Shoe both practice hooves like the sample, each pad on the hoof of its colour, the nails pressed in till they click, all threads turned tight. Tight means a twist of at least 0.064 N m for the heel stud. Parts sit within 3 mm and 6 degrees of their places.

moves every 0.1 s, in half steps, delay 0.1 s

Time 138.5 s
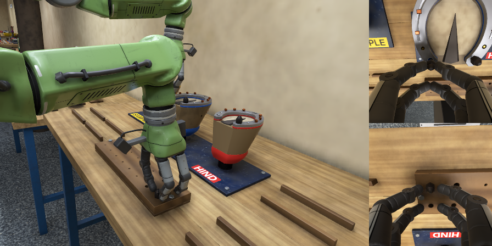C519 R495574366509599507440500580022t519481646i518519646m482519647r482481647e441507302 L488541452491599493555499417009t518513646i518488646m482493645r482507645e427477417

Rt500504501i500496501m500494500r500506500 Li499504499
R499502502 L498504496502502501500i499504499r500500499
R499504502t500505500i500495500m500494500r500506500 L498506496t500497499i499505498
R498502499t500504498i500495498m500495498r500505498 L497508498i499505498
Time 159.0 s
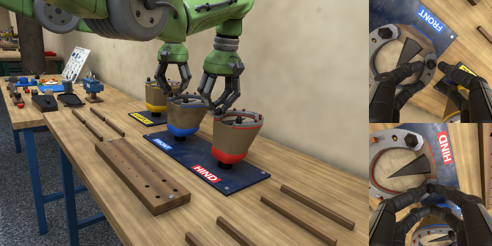C519 R525544417498599511401500487007t518489646i518512646m482505642r482495642e478491349 L492543459500599511400499508021t518519647i518481647m482481646r482519646e424490415

R513498494500616500500r500517490 L482498495500378500500
R513498492500614500500 L484498492500380500500
R511498491500616500500m500483491r500517491 L486500488501380498500
R509498487500616500500 L487500487501388498500
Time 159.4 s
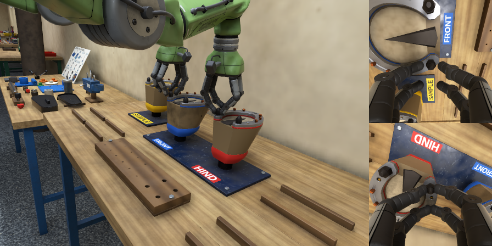C519 R528544416507599509424500565007t518489646i518512646m482505642r482495642e477493349 L489543457492599508431500428021t518519647i518481647m482481646r482519646e426485415

R506498484500614500500 L492500490500428500500
R504498483500614500500 L496498495500470500500
R501498484500616500500
R497498483500616500500 L498498499500500500500
